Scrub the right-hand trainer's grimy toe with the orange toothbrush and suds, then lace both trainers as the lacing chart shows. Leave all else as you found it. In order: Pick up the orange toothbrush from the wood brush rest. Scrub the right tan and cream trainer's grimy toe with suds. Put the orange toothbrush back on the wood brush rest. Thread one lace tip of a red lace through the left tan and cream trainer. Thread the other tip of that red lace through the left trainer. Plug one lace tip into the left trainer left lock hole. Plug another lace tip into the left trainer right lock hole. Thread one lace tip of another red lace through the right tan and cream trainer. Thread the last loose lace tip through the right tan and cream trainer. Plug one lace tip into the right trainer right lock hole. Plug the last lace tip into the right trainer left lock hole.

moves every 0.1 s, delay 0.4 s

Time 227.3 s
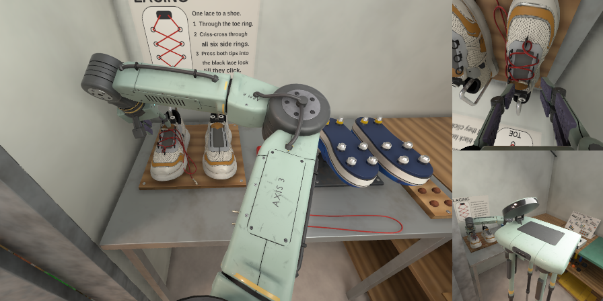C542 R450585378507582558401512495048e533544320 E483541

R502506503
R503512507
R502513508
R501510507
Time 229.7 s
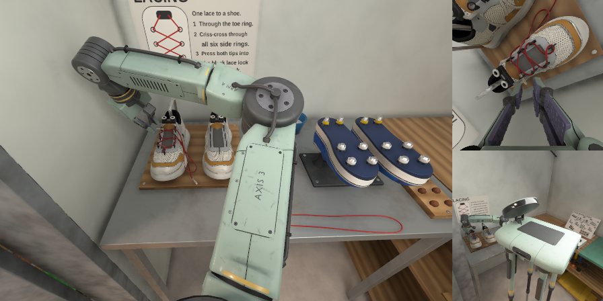C542 R445585380510590543446541427020e522542323 E483541

R500501501500501501500
R501507508494506502500
R502513513488510503500e484509507
R501515512490507502500
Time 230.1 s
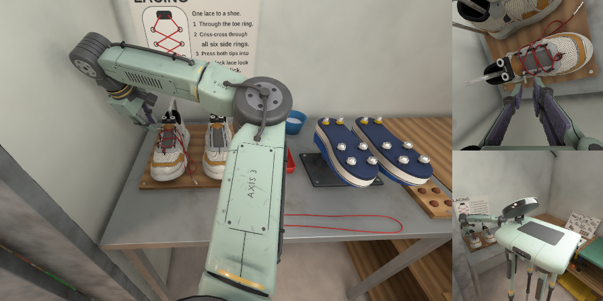C542 R444585381513592537473539412020e519542324 E483541

R501512506496503501480
R501506501
hold
hold
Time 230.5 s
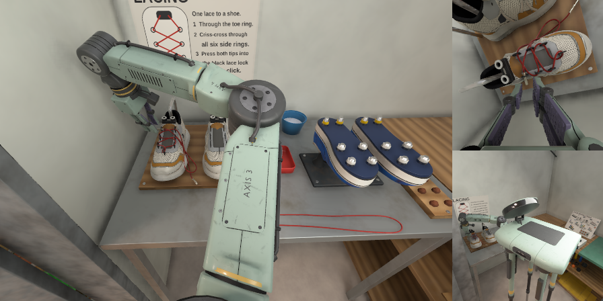C542 R444588383513595528465531411020e516545326 E483541

hold
R500500500
hold
hold
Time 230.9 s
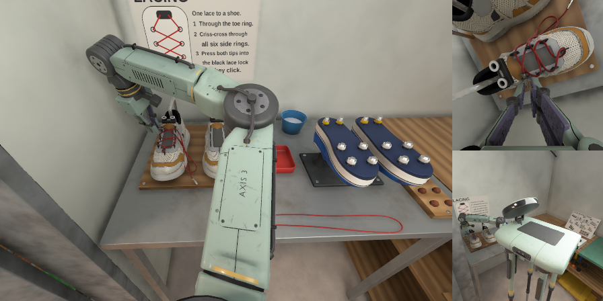C542 R445591385513596524462527411011e515547327 E483541

hold
R498500501
R496499503
R494499504500500500500
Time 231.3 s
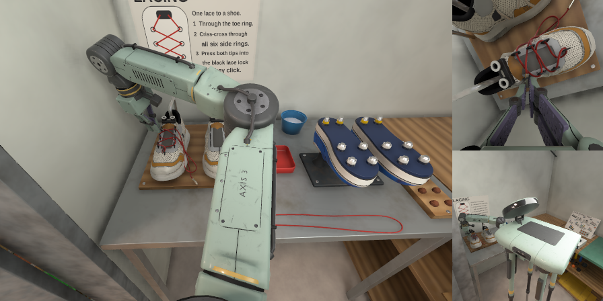C542 R445591385513596524462527411005e515546326 E483541

R494499502500497500500
R495498495498482501500
R497497487495466502500e519504498
R497497483495457502500e524507497
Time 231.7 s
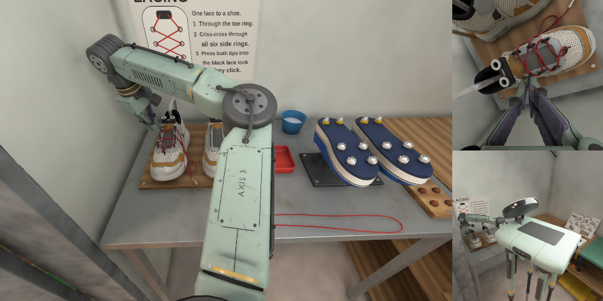C542 R444591386513596524462527411005e514547327 E483541

R497497482496456503500e523510498
R497498479497455502500e522512498
R499500476498456501500e520513498
R504506467497456497500e517512498
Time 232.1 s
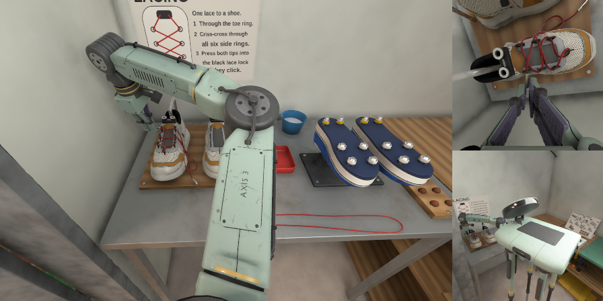C542 R442590384505597523487524404005e516548327 E483541

R508512459496456492500e514510498
R510516453496455490500e511508498
R511517450495456490500e510508498
R511518449495461491500e511502496
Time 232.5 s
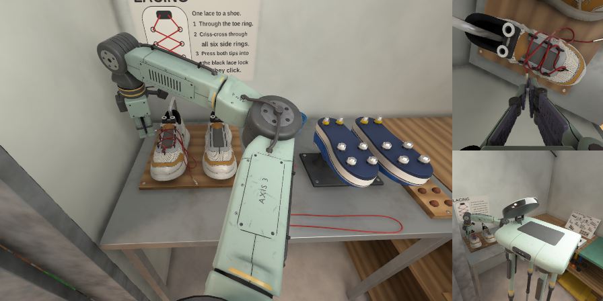C542 R441589375489598517548520415005e526552326 E483541

R511518451495468493500e511495494
R509519452496477495500e512497494
R508518457497487498500e512503495
R507518459498493499500
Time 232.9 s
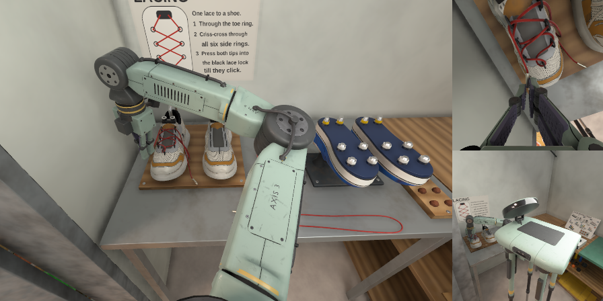C542 R445595356494600507592508462005e532556324 E483541

R507518459499497500500
R506517458499498500500
R506517459499498500500e507505497
R506517460499498500500e505502497
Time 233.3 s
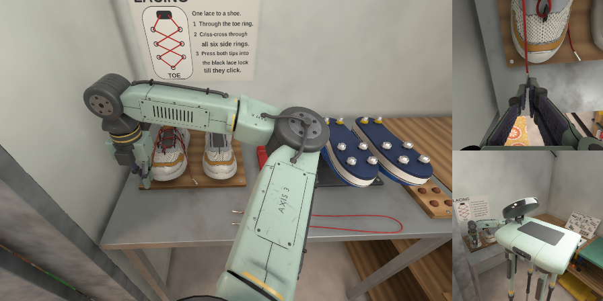C542 R448602338500600502600501494005e537556322 E483541

R506517465499498500500
R503515492
R500512522
R499512531
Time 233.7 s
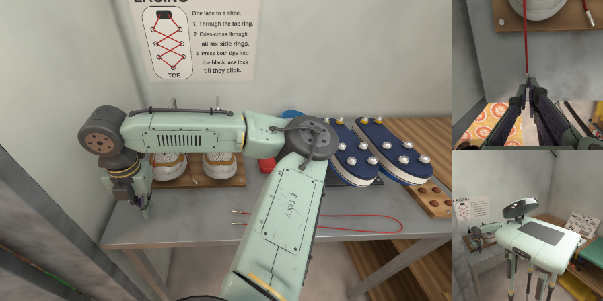C542 R452611318500600501600500501005e542559320 E483541

R499513523
R499509512
hold
R500500501
